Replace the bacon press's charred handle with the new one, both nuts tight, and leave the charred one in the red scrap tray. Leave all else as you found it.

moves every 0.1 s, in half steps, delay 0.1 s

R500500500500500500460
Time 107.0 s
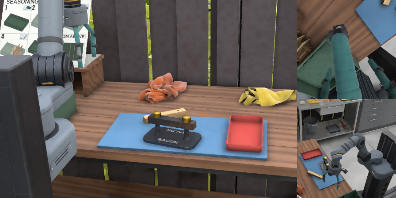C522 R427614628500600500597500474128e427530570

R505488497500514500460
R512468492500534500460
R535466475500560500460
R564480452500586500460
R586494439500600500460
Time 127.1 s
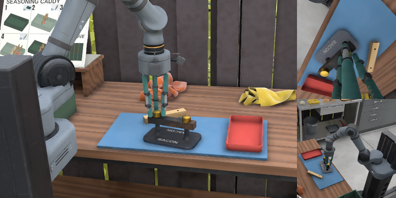C522 R496644578500600500423500564034e459532554

hold
hold
hold
R497500500498500499500
R498500499498500499495
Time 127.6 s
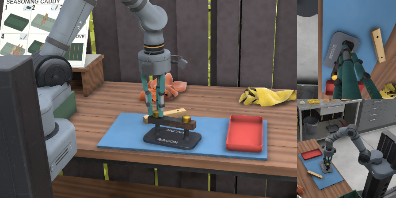C522 R496644578500600500437500578026e458532554

R498500499500500500500
hold
hold
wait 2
R498500499499452502500
R498500499499402502500
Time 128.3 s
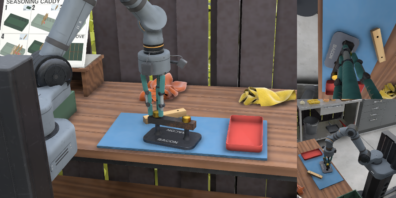C522 R496644578500600500434500575025e459532554

R498500499500386500500
R498500499500384500500
R500500500499384502500
R500500500499386502500
R500500500502386501500
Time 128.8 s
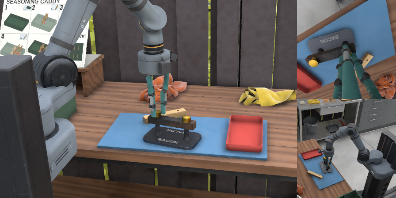C522 R496644578500600500402500478025e461530553

R500500500502384501500
R499500502500386500500
R499500502500384500500e515494489
R499500502499384502500
R500500500499384502500
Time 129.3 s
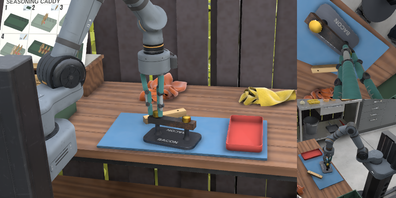C522 R496644578501600500475500403025e464529551

R500500500500386503500
R499500502500384503500
R497500500500384500500
R497500500500386500500
R500500500499384502500
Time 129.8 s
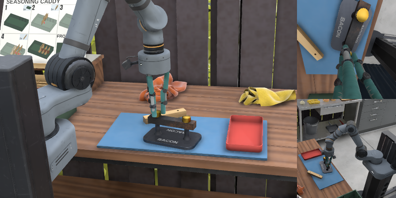C522 R496644578501600500574499433025e466528548

R500500500500384503500
R498500499499386502500
R498500499499384502500
R498500499499384502500
R498500499499386502500
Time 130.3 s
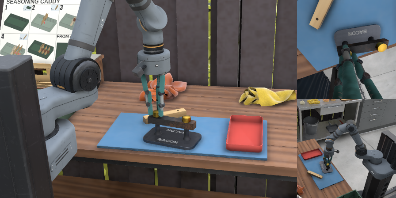C522 R496644578500600500594500535025e468528546

R500500500499384502500
R500500500499384502500
R500500500499386502500
R500500500500400500510
R500500500500480500508
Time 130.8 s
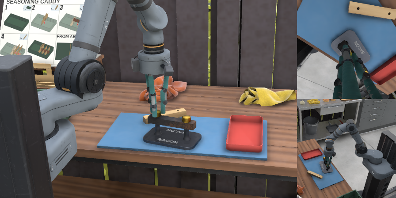C522 R496644578500600500514500599025e471529544

R500500500500566500500
R500500500500606500500
R500500500500612500500
R500500500500612500500
R500500500500612500500
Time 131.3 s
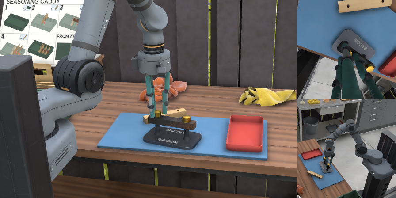C522 R496644578500600500572500569035e469529545

R500500500500612500500
R500500500498610499500
R500500500498612499500
R500500500500612500500
R500500500500610500500
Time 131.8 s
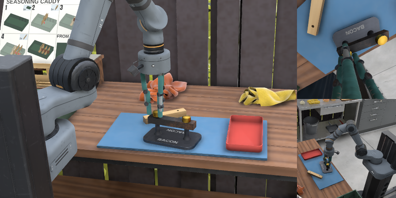C522 R496644578500600500596500471034e467529548

R500500500500612500500
R500500500498612499500
R500500500498610499500
R500500500498610499500
R500500500501612498500
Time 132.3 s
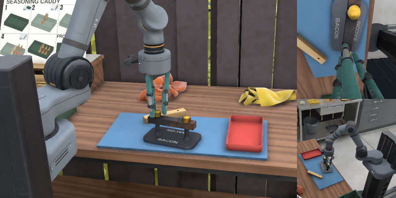C522 R496644578499600500522500402034e465529550

R500500500501612498500
R500500500498612499500
R500500500498610499500
R500500500498610499500
R500500500500610500500
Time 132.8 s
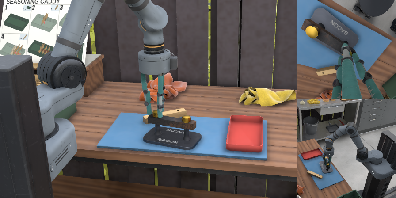C522 R496644578500600500426500433034e462530552

R500500500500612500500
R500500500498610499500
R500500500498596499489
R500498500498518499500
R500498500500434500500
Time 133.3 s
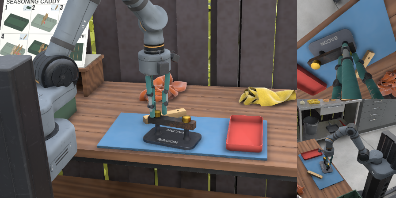C522 R496644578500600500402500519032e460531553

R500500500500396500500
R500500500500388500500
R500500500500388500500
R500500500500388500495
R500500500500386500500
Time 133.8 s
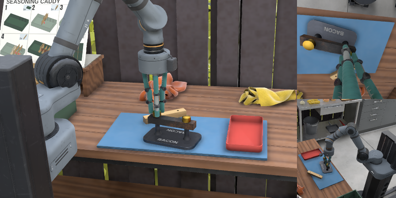C522 R496644578500600500429500429026e462529552

R500500500500388503500
R500500500499388502500
R500500500500388500500
R500500500502388501500
R500498500500390500500
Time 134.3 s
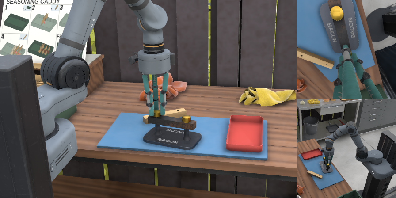C522 R496644578500600500527500404025e464529550

R500498500500388500500
R500498500499388502500
R500498500499388502500
R500498500500388503500
R500498500500388503500
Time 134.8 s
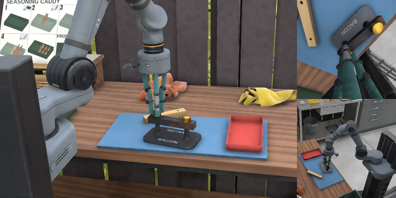C522 R496644578500600500597500476025e467528548

R500498500500388500500
R500498500500388500500
R500498500500388500500
R500498500500388500500
R500498500500390500500
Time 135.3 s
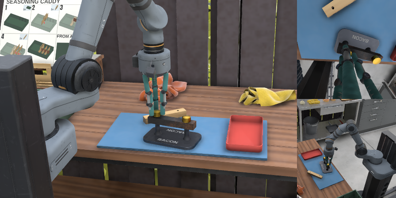C522 R496644578500600500568500573025e469528545

R500498500499390502500
R500498500499396502500
R501500498500436500500
R498500499502478501500
R500500500
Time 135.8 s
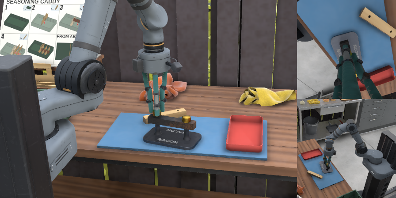C522 R496643578500600500494500600025e470529543

R500500500500500500500
hold
hold
R500484500500512500500
R497468500500528500500
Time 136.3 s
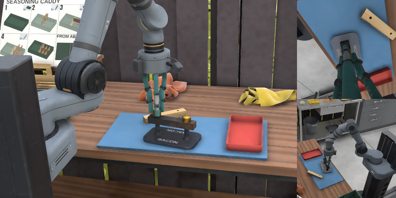C522 R496643578500600500494500600025e470528543

R488454505500560500500
R475450510498590499500
R459462517498602499500
R446480523500606500500
R441500523499606502500
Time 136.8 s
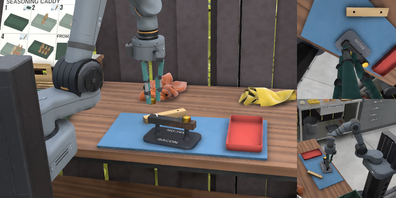C522 R489632581500600500562499579025e459524541

R444518523499606502500
R452538519500608500500
R466552516500608500500
R475560510500608500500
R484562507501606498500
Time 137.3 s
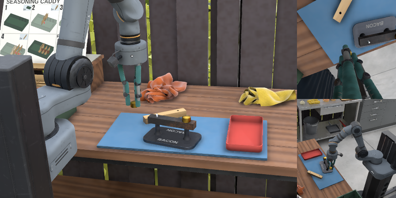C522 R477641586499600499599501489025e454526552

R489564504501606498500
R493564502501606498500
R496562502501602498500
R497556500501588498500
R498540499500556500500
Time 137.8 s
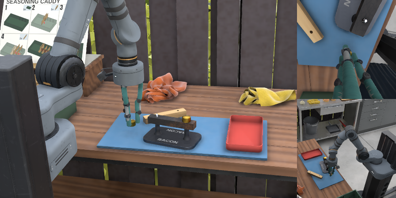C522 R475659587500600500547500412025e458534564

R500526500500524500515
hold
R500502500
hold
hold
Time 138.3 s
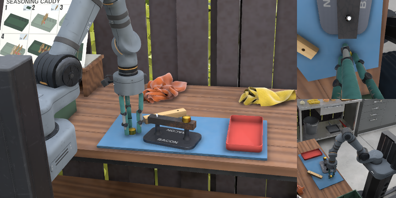C522 R474664586500600500530500405041e459536567

R500500500
hold
hold
R500478500500506500500
R500450500500516500500
R505422497498546499500
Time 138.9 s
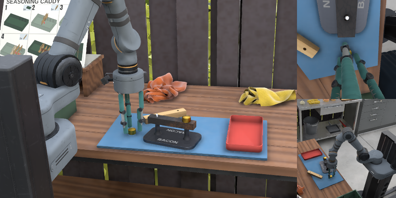C522 R474658587500600500525500403041e457533563

R514402493498578499500
R528396489500594500500
R542400481500598500500
R562414471499600502500
R578430464499600502500
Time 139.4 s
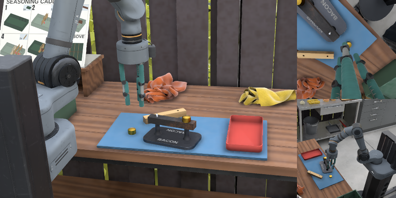C522 R484632583500600501445501416041e449524548

R593452458497598500500
R601468455497598500500
R604482452498600499500
R601494452498600499500
R588524459500596500500
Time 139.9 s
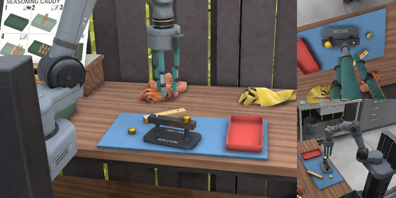C522 R510624571500600500400500494041e462527545

R570554467500588500500
R540560484500566497500
R515548495498546496500
R500526500500524497500
hold
